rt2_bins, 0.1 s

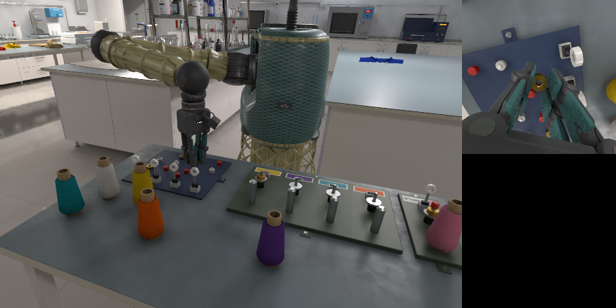R 630 -265 82, 0 0 -100, 74 -67 0, 20. Camera 1363 -63 455, -90 -12 -43, -14 99 3

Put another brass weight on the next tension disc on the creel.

0 129 138 143 128 128 128 232
